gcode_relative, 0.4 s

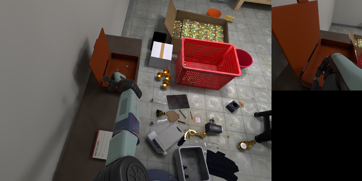R 552 438 63, 0 55 -83, 100 0 -1, 2, tips 18 34 107, 19 56 108, 6 45 63, -10 42 57, -22 42 51. Camera 121 285 807, 49 1 -87, 13 -99 6

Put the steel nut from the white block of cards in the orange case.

G91 G1 X71.0 Y6.6 Z-13.8 A0.1 B0.1 C-0.5 S0.4
